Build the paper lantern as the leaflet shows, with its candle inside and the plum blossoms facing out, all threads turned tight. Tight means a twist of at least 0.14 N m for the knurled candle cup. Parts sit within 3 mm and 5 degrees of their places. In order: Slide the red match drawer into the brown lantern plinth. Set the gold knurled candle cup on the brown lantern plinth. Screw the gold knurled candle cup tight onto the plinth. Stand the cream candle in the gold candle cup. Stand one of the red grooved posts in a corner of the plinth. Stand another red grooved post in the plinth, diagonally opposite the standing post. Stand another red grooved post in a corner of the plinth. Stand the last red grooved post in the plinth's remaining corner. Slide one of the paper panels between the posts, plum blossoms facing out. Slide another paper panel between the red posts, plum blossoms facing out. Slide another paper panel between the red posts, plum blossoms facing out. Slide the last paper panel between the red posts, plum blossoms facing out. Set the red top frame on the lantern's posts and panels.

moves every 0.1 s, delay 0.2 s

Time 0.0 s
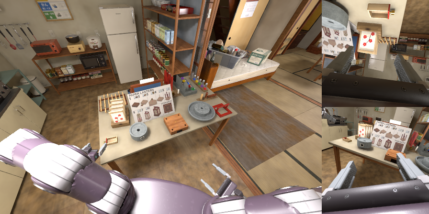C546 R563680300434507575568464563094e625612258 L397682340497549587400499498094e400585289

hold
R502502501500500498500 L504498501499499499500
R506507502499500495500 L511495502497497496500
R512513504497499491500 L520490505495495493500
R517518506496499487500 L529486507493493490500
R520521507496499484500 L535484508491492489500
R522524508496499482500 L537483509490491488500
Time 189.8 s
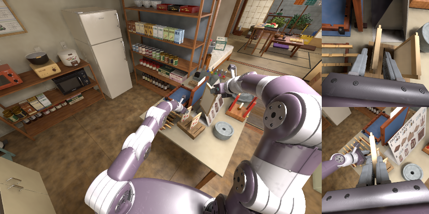C546 R574608383485571569598500521011e562543280 L552684420554571546565500424038e494610338

hold
L501500499501499499500
L503501500501499499463
L502501499
hold
hold
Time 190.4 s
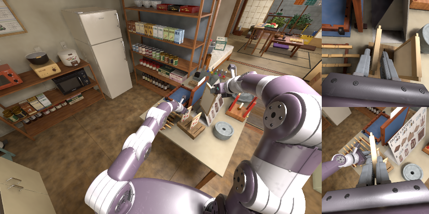C546 R574608383485571569598500521011e562543280 L553685420554570547566500425013e495612338

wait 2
R500499497 L499497498
R504498491500501500500 L499489498
R510497482500502500500 L499479499
R518496470500503500500 L499470498
R523495463500504500500 L498464497
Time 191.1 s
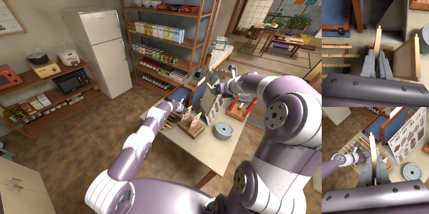C546 R575607381486571569598500520011e562543279 L553684420554570547566500425011e495610337

R525495460500505500500 L498458492500501500500
R523496463500505499500 L498456485500503500500
R518497471500504499500 L498452480500504500500
R513497479 L498449476499504500500
R507498489 L498448474499505500500
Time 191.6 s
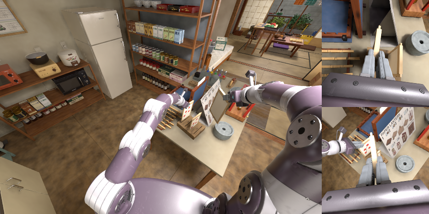C546 R586605364491570571599500513011e561539266 L553665418555570546564500424011e493594335

L499449472499505500500
R499499499500501500500 L500453467499507501500
R498499499 L501457462499508501500
L501461457500509500500
L499463454500509500500
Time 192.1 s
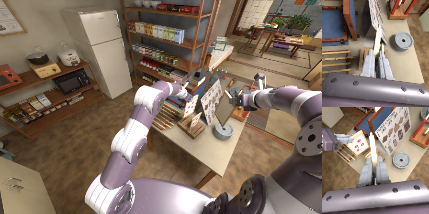C546 R590605359492570571599500511011e560538263 L553638404558570541558500418011e489570324

L498466452499509500500
L497468451499509500500
L495472453499509500500
L494476457499508500500
L495483467499506500500
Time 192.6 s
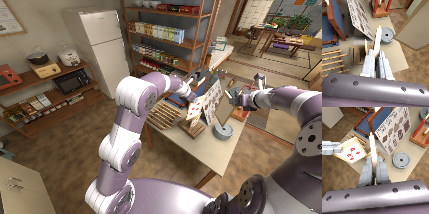C546 R590605359492570571599500510011e560538263 L553620381564570532545501411011e483552307

L496488477500505500500
L498494488
hold
hold
hold
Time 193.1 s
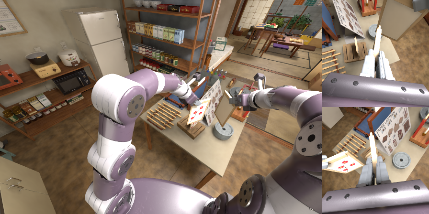C546 R590605360493570571599500510011e560538264 L551612366567570526536500407011e478545297

hold
hold
R499499498
R499499498
hold
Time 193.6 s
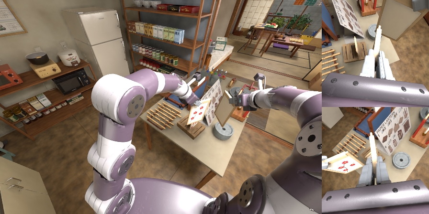C546 R590605360493570571599500510011e560538263 L551612366567570526536500407011e478545297

hold
B499498501
B498491503
B495481507
B493471511
L504499496500500501500 B490462515
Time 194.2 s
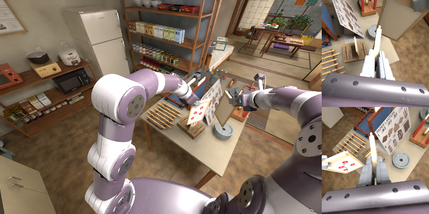C546 R591605359493570571599500510011e561538263 L552612366567570525536500407011e479545297

B488453518
L502499498 B486447520
B485442522
B484437524
B484433525
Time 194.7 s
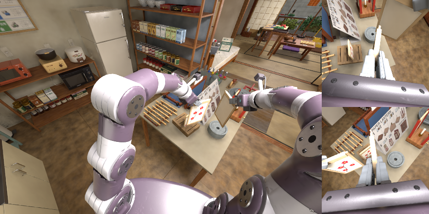C546 R590605359493570571599500510011e558538264 L551612366566570525536500407011e476545298

B484431526
B484432526
B483434525
B484438523
B485442522
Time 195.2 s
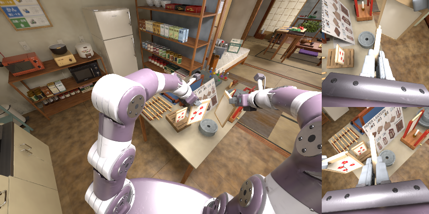C546 R590605359492570571599500510011e557538265 L551612366566571525536500407011e475545299

B487448520
B489455517
B491463514
B493473510
B496484506
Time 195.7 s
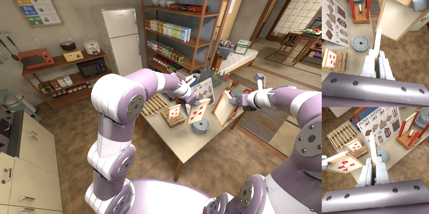C546 R590605360492570571599500510011e557538264 L550612366566571525536500407011e476545299

L496499500 B498493503
B500495503
B501490506
B503482510
B504473515
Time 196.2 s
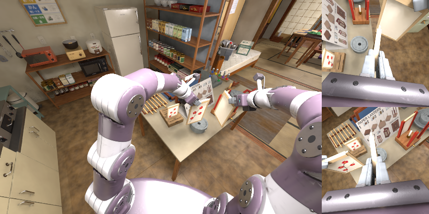C546 R590604359493570571599500510011e560538263 L551612366567570525536500407011e479545297

B505465519
B505458523
B506453527
B508448530
B509442532
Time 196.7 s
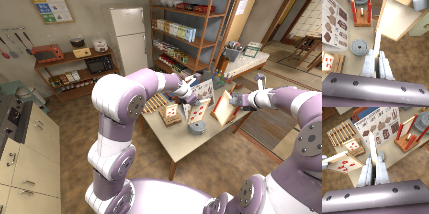C546 R590605359493570571599500510011e558538263 L551612366566570525536500407011e477545297

B509438534
B510435537
B511432539
B511431539
B511429540
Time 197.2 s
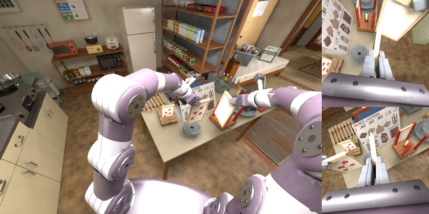C546 R590605359493570571599500510011e557538263 L551612366566570525536500407011e476545298

B511429540
B511430540
B510433538
B510435536
B509439534
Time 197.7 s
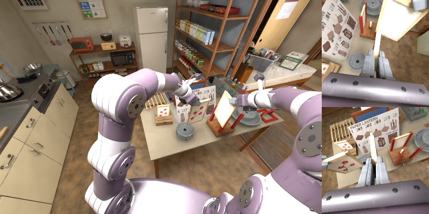C546 R590605359492570571599500510011e556538263 L551612366566571525536500407011e475545298

B509444532
B508448529
B507454526
B505460522
B504468518
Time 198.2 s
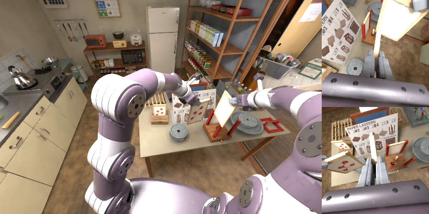C546 R590605359492570571599500510011e557538263 L551612366566571525536500407011e475545297

B503475514
B502483510
B501491505
B504495498
B512490485
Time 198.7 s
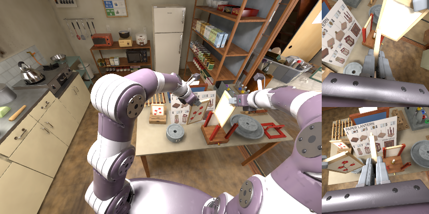C546 R589605359492570571599500510011e558538263 L550612366566571525536500407011e477545297

B522480470
B532470457
B539463449
B542460446
B540462447
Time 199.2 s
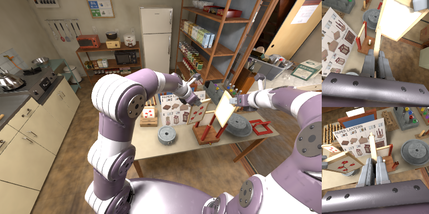C546 R591604360493570571599500510011e560538263 L552611366567570526536500407011e477545296

B534468455
B525477466
B513488482
hold
R494497498500500499500
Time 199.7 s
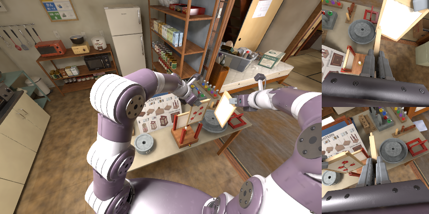C546 R589605358492570571599501510011e557538261 L550612365566571525536500407011e475545294

R497498499
hold
hold
hold
hold
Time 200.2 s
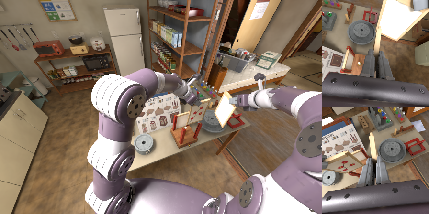C546 R590605359493570571599500510011e561538263 L551612366566570525536500407011e479545297

hold
hold
hold
L499506502
L498513504
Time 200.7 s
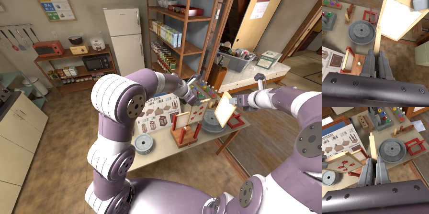C546 R590605359493570571599500510011e560538263 L551612366566570525536500407011e478545297

L497515504
L496512502501499500500
L497507500
hold
hold
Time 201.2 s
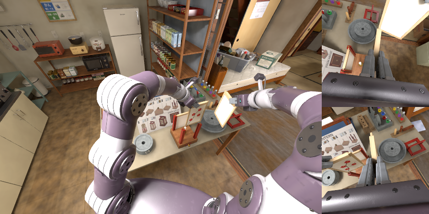C546 R590605359493570571599500510011e560538263 L550618368566570526536501407011e479546299

hold
L499503499
L499506498
L500506498
L500505498
L499507498
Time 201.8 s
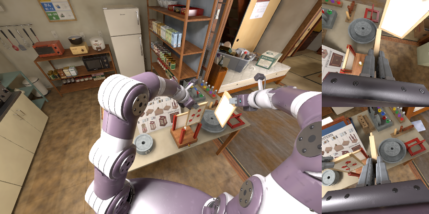C546 R590605359493570571599500510011e560538263 L550620368566570526536501407011e480547300

L498510499
L498510499
L499508499
L499507499
L499507499
